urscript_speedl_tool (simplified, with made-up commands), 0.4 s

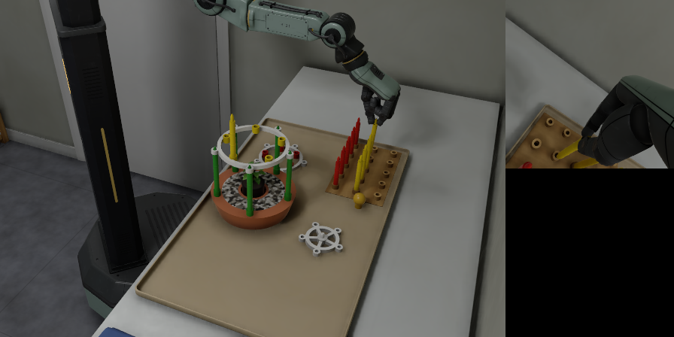R 325 760 1215, 0 100 0, 91 0 -42, 0, tips 19 45 149, 22 66 150, 8 53 80, -13 49 72. Base. Camera 907, 0 60 80, 100 0 0

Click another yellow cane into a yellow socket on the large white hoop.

speedl(in_tool([0.002, -0.001, -0.033, 0.00, 0.00, 0.00]), a=5)
rq_move(255)
set_thumb([0.000, 0.000, 0.000])
set_index([0.000, 0.000, 0.000])
set_middle([0.000, 0.003, -0.011])
set_ring([0.000, 0.004, -0.010])
set_base([0.000, 0.000, 0.000])
